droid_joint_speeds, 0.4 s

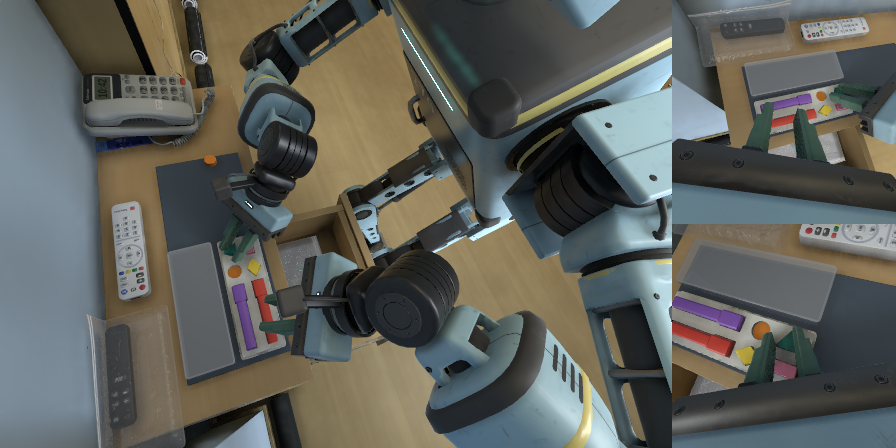R joints 84 8 -72 107 -158 85 52, 504 92 154, 56 32 -76, 50 -87 0, 22. L joints 114 76 -81 141 -120 62 47, 467 245 267, 59 -27 -76, -42 -91 0, 25. Torso joints 324. Base. Camera 478 340 721, -26 -39 -88, -94 32 14

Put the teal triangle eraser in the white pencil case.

[0.00, 0.00, 0.00, 0.00, -0.01, 0.00, 0.00, 0.67, 0.00, 0.00, 0.00, 0.00, 0.00, 0.00, 0.00, 0.77, 0.000, 0.000, 0.000, 0.000]
